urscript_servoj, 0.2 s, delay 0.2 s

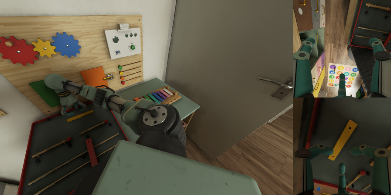R joints 66 30 -36 51 95 -132 -84, 627 -382 70, 0 0 -100, -74 68 0, 48, tips 0 -32 133, 28 16 133, -28 16 133. L joints 113 19 -103 70 -105 113 -78, 578 117 291, 0 0 -100, 0 -100 0, 142, tips 0 82 147, 71 -41 147, -71 -41 147. Torso joints 247. Base. Head -75 41. Camera 49 -82 590, 20 -72 -66, -96 -27 1
servoj([1.1472, 0.5235, -0.6345, 0.8903, 1.6562, -2.2955, -1.4731]) # right
rq_move(169) # right
set_thumb([0.000, -0.032, 0.133]) # right
set_index([0.028, 0.016, 0.133]) # right
set_middle([-0.028, 0.016, 0.133]) # right
servoj([1.9767, 0.3332, -1.8016, 1.2249, -1.8338, 1.9754, -1.3635]) # left
rq_move(0) # left
set_thumb([0.000, 0.082, 0.147]) # left
set_index([0.071, -0.041, 0.147]) # left
set_middle([-0.071, -0.041, 0.147]) # left
set_torso([0.247])
set_base([0.000, 0.000, 0.0000])
set_head([-1.3013, 0.7232])

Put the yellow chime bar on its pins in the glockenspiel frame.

servoj([1.1398, 0.5239, -0.6332, 0.8911, 1.6433, -2.2782, -1.4847]) # right
set_index([0.027, 0.016, 0.133]) # right
set_middle([-0.027, 0.016, 0.133]) # right
servoj([1.9762, 0.3331, -1.8019, 1.2236, -1.8337, 1.9754, -1.3644]) # left
set_head([-1.2989, 0.7236])
